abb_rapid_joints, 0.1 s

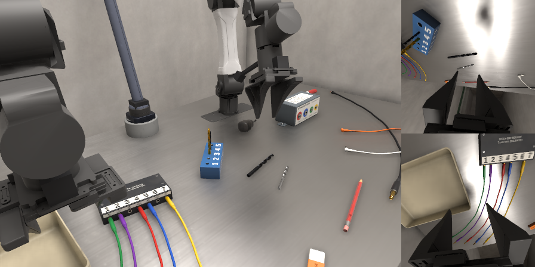R joints 0 26 74 82 87 1, 397 -294 115, -3 5 -100, 2 100 5, 75. L joints 20 -13 121 43 85 4, 328 183 108, 42 -24 -88, 32 94 -11, 42. Camera 761 -320 380, -73 52 -44, 59 80 -4
T_ROB_R: MoveAbsJ [-0.5,26.1,74.1,81.5,87.2,0.6], vmax, fine, tool0;
T_ROB_R: g_MoveTo 75.0;
T_ROB_L: MoveAbsJ [20.1,-12.6,120.8,43.3,85.1,4.4], vmax, fine, tool0;
T_ROB_L: g_MoveTo 42.0;

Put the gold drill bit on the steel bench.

T_ROB_L: MoveAbsJ [26.1,-19.5,128.1,36.0,86.8,5.7], vmax, fine, tool0;
T_ROB_L: g_MoveTo 36.1;
